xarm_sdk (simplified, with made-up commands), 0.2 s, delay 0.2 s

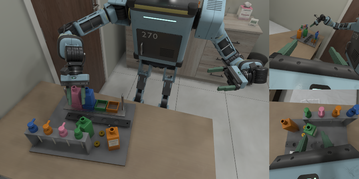R 621 -245 992, 58 23 -78, 38 -92 1, 46. L 331 323 1051, 38 -92 -7, -92 -39 8, 110. Base. Camera 1041 139 1560, -70 -20 -69, -30 95 3
right.set_servo_cartesian([621.0, -244.6, 992.5, 179.3, -38.9, 23.1])
right.set_gripper_position(355)
left.set_servo_cartesian([330.6, 323.4, 1051.4, 132.6, -83.7, -20.0])
left.set_gripper_position(850)
base.move(0.0, 0.0, 0.0)

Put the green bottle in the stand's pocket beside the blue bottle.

right.set_servo_cartesian([647.1, -220.7, 985.8, 179.0, -39.2, 40.1])
left.set_servo_cartesian([330.8, 323.6, 1051.6, 132.7, -83.8, -20.1])
base.move(-0.1, -0.2, 0.0)
